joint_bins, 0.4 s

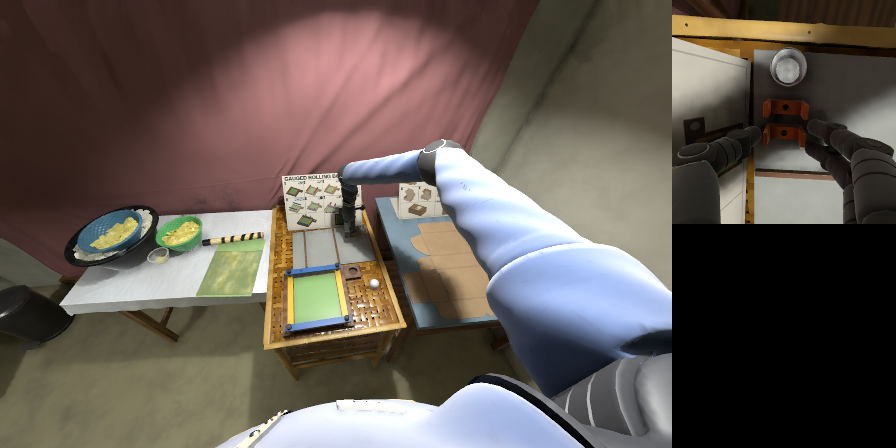R joints 82 17 -122 55 -56 11 -46, 946 -206 43, 1 0 -100, -100 1 -1, 58, tips 0 -41 177, 15 39 178, -15 39 178. Torso joints 872. Base. Camera 140 -18 935, 69 -11 -72, -16 -99 0

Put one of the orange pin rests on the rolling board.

128 128 128 128 128 128 128 53 128 130 128 128 123 128 128 123 128 128 128 128 128
